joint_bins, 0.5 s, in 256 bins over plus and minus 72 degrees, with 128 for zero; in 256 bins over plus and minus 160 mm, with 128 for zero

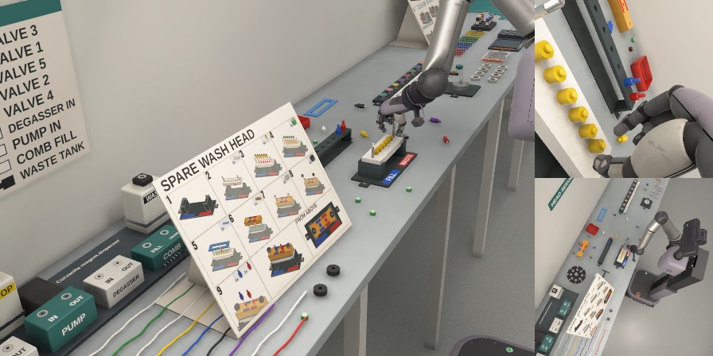R joints 139 0 41 128 70 61 -62, 422 -26 85, 10 -34 -93, 99 2 11, 14, tips 13 21 105, 13 58 106, 5 37 62, -9 34 55. Torso joints 769. Base. Camera -110 1369 711, 49 -74 -45, -85 -53 -5

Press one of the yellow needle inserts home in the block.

128 128 128 128 128 128 128 75 152 180 94 135 173 112 127 202 147 122 195 154 128 128 128 128
